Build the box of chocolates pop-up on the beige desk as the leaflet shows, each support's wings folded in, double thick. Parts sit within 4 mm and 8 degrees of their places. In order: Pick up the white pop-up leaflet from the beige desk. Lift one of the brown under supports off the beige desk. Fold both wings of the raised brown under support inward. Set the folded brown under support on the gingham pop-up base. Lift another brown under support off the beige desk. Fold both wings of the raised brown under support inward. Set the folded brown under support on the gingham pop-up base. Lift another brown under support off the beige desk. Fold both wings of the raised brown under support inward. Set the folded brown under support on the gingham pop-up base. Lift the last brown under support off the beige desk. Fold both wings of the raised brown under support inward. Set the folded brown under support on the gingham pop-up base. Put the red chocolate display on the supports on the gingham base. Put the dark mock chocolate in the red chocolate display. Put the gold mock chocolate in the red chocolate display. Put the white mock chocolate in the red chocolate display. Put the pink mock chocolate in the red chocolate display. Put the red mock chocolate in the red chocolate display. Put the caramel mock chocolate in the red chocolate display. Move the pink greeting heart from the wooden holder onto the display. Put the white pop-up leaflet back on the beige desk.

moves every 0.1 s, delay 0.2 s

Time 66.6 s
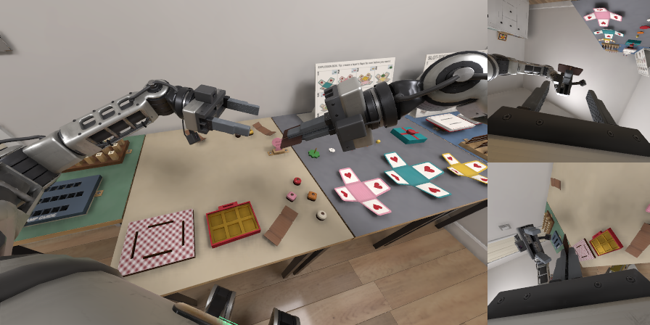C545 R526550321421558522556582486002e620520259 L507543327596509474526498596070e400554296 E517546

B500500570
L499500500 B501500574
B501500578
R499500500 B501500580
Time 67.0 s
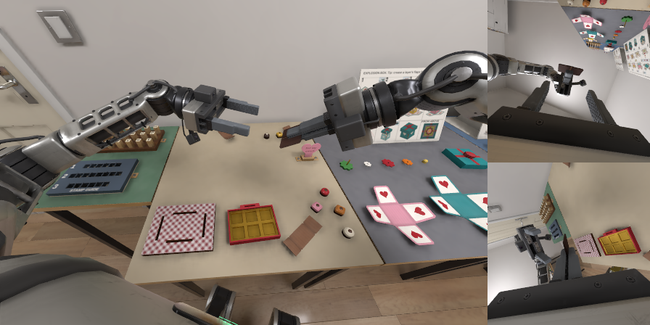C546 R525550322421558522556582486002e620520259 L507543327596509474526498596070e400554296 E517546

B501500580
B501500580
B501500578
B501500575
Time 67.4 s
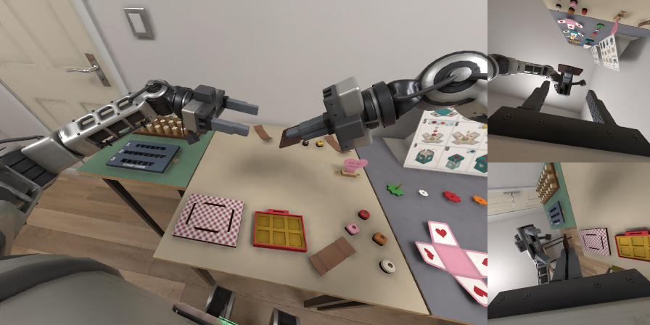C546 R525550322421558522556582486002e619520263 L507543327596509474526498597070e397553293 E517546

B500500570
R501500500 B500500565
B501500559
B501500551
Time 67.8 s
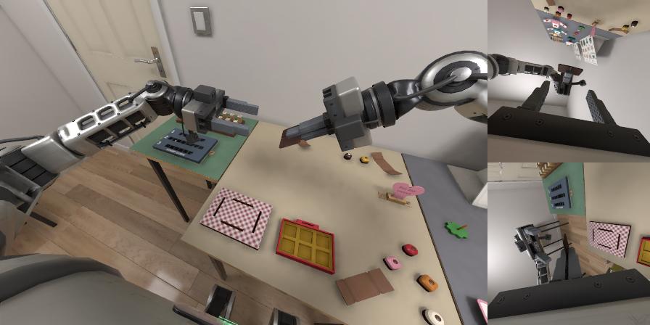C546 R525550322421558522556582486002e620520259 L507543327596509474526498597070e399553296 E517546

L501500500 B500500542
B500500534
B500500525
R501500500 L501500500 B501500514
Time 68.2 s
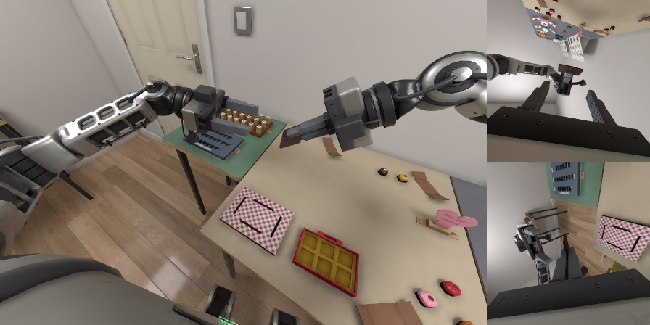C546 R525550322421558522556582486002e620520259 L507543327596509474526498597070e399553296 E517546

L502500500
hold
R501500500
hold
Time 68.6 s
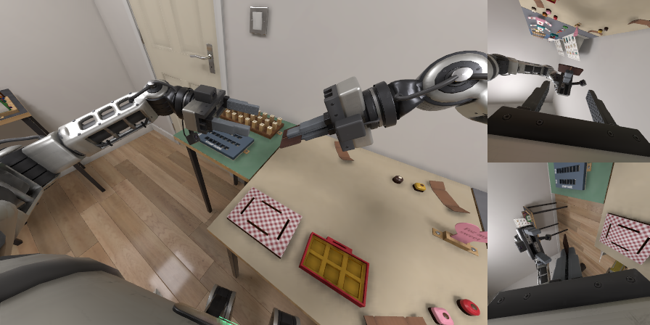C546 R526550322421558523556582486002e620520259 L507543327596509474526498596070e400554296 E517546

hold
hold
E488501
E462504
E429507
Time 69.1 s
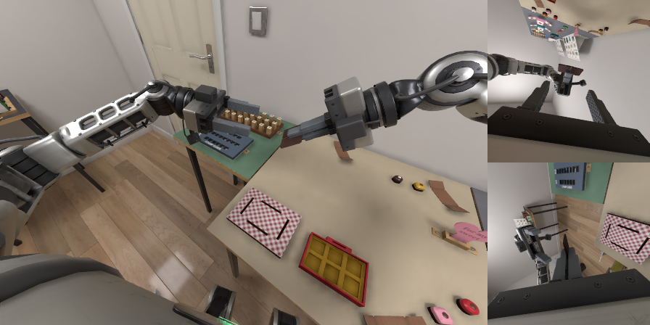C546 R526550322421558523556582486002e620520259 L507543327596509474526498596070e400554296 E517546

E401511
E388512
E394512
E419509
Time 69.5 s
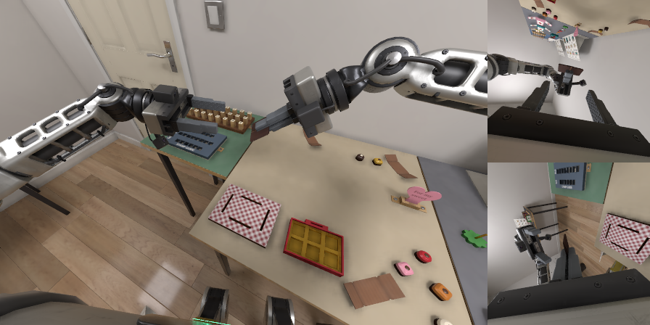C547 R503549325418558503558582500002e610520286 L484543325600509498502498600070e387553270 E504547

hold
hold
hold
hold
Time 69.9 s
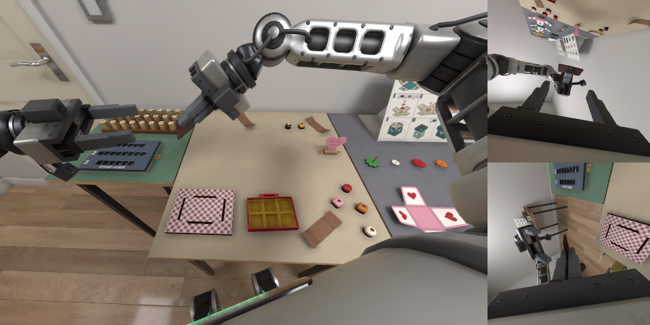C549 R468548318423558472553582522002e582519323 L451542312593509535465498594070e381552224 E481550

hold
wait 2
R500507496505497498500 L495506496498500506500
R500516492510494495500 L489515490495500513500
R500528485518488491500 L480525482491500524500
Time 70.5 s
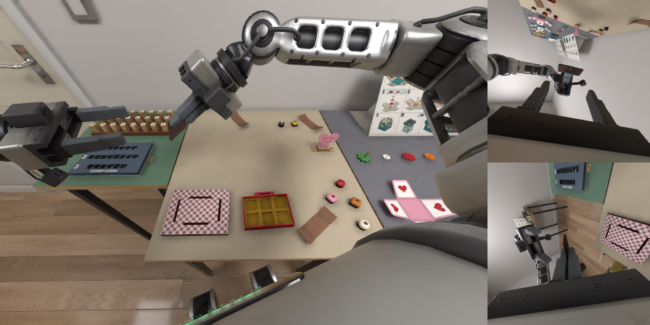C550 R466548317424558470553582523002e580519325 L449542310592509538462498593070e382552221 E480550

R501538481524483487500 L472535475488500533500
R502545477526478485500e468483506 L465540471486500538500
R502546476525475484500e460484506 L461542468484500540500
R502547477524473482500 L459541468484500541500
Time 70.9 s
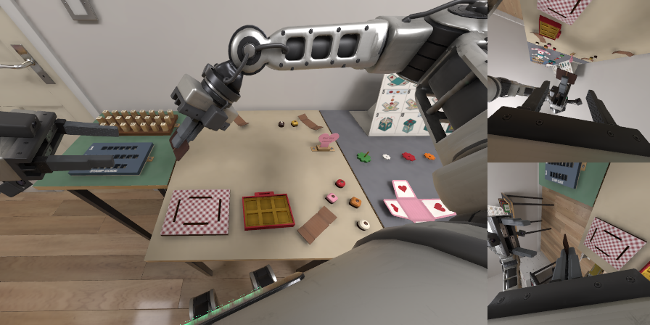C550 R467560312436573475555566551002e574516326 L441552303584543534463498593070e379543215 E480550

R502546476522472481500 L458539468484500541500
R503545476519471481500 L459536469485500540500
R503544477516471480500 L462532471486500537500
R503542479512473481500 L472523478489501528500
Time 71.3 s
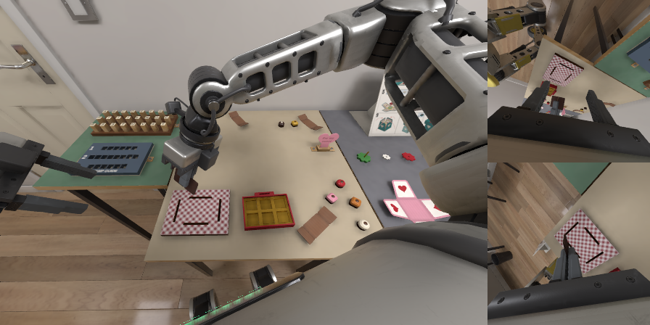C550 R468580301466593486538528588002e554511328 L424570289543589517464499593070e377536212 E480550

R502538482509477484500e450509489 L482514486493501518500
R502528488505485489500e465508490 L491507493497501509500
R501517494503492494500 L498502498499500503500
R500508498
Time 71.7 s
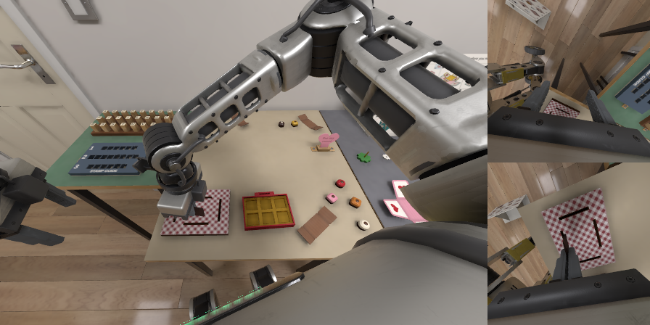C550 R469598292496600498504503600002e530513324 L411580279503600501464500593070e377536214 E480550

R500503499500499500500 L501500500
hold
hold
hold
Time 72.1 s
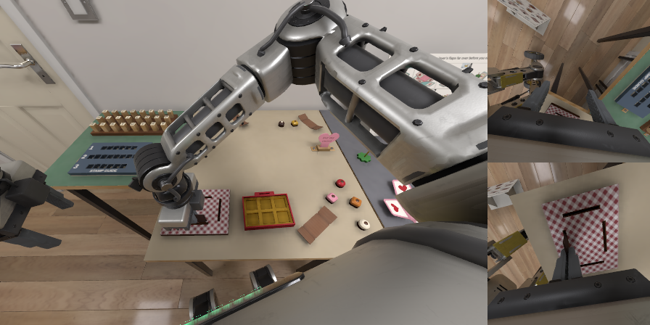C550 R469603291501600500496500600002e525515322 L411580278500600500464500593070e377536215 E480550

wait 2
R500503500
R499507500
R499511500
R499513500
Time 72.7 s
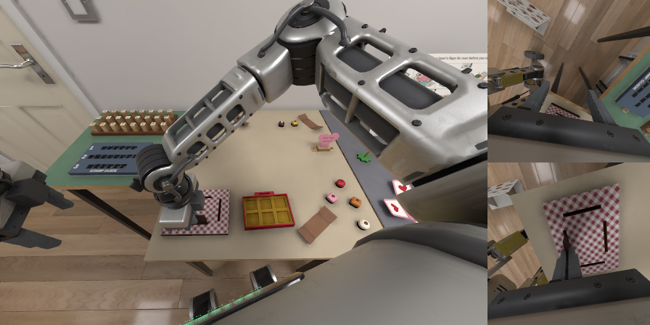C550 R470604291501600500496500600002e525515322 L411580278500600500464500593070e377536215 E480550

R500511500
R500508500
R500504500
hold
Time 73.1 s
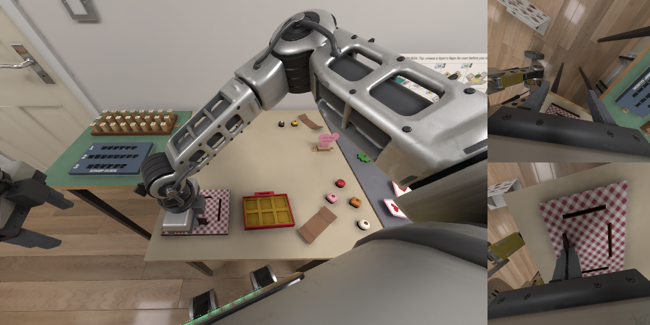C550 R469608291501600500496500600002e523518322 L411580278500600500464500593070e377536215 E480550

hold
R500502500500500500516
hold
hold
L500500500
